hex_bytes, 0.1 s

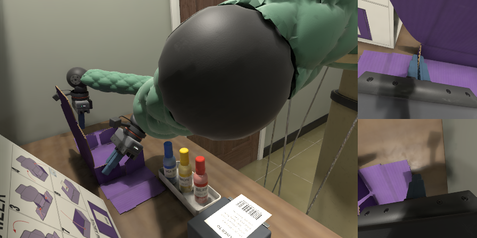R -445 409 870, -14 99 -8, -56 -1 83, 0. L -240 403 543, -63 65 -43, -56 1 83, 2. Base. Camera 451, -3 42 91, 100 6 0

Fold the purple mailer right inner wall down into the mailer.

81680481E800800800FFE800800800800800800FFF800800800
